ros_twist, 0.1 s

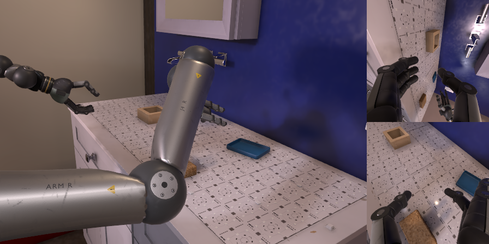R 698 37 1016, 46 57 -68, 83 -55 10, 69, tips 0 -44 144, 23 101 130, 0 43 145, -23 103 129. L 514 421 1004, 89 -15 -43, 43 -7 90, 40, tips 0 30 145, 23 -28 146, 0 -28 147, -23 -28 146. Camera 227 -668 1311, 51 79 -34, 85 -53 3

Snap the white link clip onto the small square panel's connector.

right_twist: {linear: {x: -0.008, y: -0.011, z: 0.006}, angular: {x: 0.00, y: 0.00, z: 0.00}}
right_gripper: {position: 0.070}
right_thumb: {thumb_x: 0.000, thumb_y: 0.000, thumb_z: 0.000}
right_index: {index_x: 0.000, index_y: 0.000, index_z: 0.000}
right_middle: {middle_x: 0.000, middle_y: 0.000, middle_z: 0.000}
right_ring: {ring_x: 0.000, ring_y: 0.000, ring_z: 0.000}
left_twist: {linear: {x: 0.000, y: 0.000, z: 0.000}, angular: {x: 0.00, y: 0.00, z: 0.00}}
left_gripper: {position: 0.040}
left_thumb: {thumb_x: 0.000, thumb_y: 0.000, thumb_z: 0.000}
left_index: {index_x: 0.000, index_y: 0.000, index_z: 0.000}
left_middle: {middle_x: 0.000, middle_y: 0.000, middle_z: 0.000}
left_ring: {ring_x: 0.000, ring_y: 0.000, ring_z: 0.000}
